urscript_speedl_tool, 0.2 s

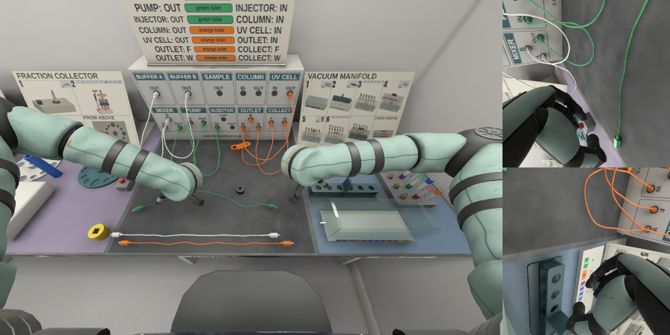R 214 430 291, 75 65 -8, -20 35 91, 14, tips 14 21 91, 14 58 92, 6 36 62. L -291 463 257, -66 70 -28, 26 -13 -96, 14, tips 14 -21 90, 14 -58 92, 5 -37 62. Base. Head 0 46. Camera 1390, 0 79 62, 100 0 0

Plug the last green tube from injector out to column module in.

speedl(in_tool([0.109, 0.010, 0.005, 0.19, 0.11, 0.65]), a=5) # right
rq_move(211) # right
set_thumb([0.000, 0.000, 0.000]) # right
set_index([0.000, 0.000, 0.000]) # right
set_middle([0.000, 0.000, 0.000]) # right
speedl(in_tool([0.023, -0.014, 0.054, -0.09, 0.02, -0.11]), a=5) # left
rq_move(210) # left
set_thumb([0.000, 0.000, 0.000]) # left
set_index([0.000, 0.000, 0.000]) # left
set_middle([0.000, 0.000, 0.000]) # left
set_base([0.000, 0.000, 0.00])
set_head([0.00, 0.00])
